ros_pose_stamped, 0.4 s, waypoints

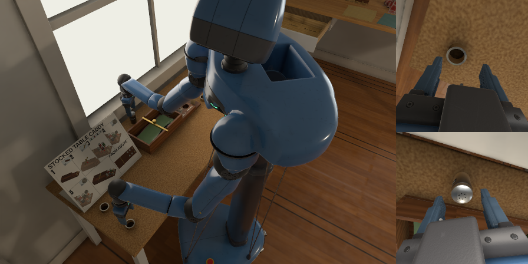R 425 -624 863, 0 0 -100, -33 -94 0, 64. L 471 49 847, 0 0 -100, -42 -91 0, 67. Base. Camera 281 687 2050, -14 -66 -74, -98 19 1
right_pose: {position: {x: 0.4248, y: -0.6245, z: 0.8628}, orientation: {x: -0.986, y: 0.168, z: 0.001, w: 0.001}}
right_gripper: {position: 0.0636}
left_pose: {position: {x: 0.4710, y: 0.0487, z: 0.8473}, orientation: {x: -0.976, y: 0.217, z: -0.002, w: 0.000}}
left_gripper: {position: 0.0668}
base: {forward: 0.0000, left: 0.0000, turn_left: 0.000}

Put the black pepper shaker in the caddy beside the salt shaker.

right_pose: {position: {x: 0.4253, y: -0.6254, z: 0.8277}, orientation: {x: -0.986, y: 0.168, z: 0.001, w: 0.001}}
right_gripper: {position: 0.0576}
left_pose: {position: {x: 0.4712, y: 0.0486, z: 0.8472}, orientation: {x: -0.976, y: 0.217, z: -0.002, w: 0.000}}
base: {forward: 0.0001, left: 0.0002, turn_left: 0.000}
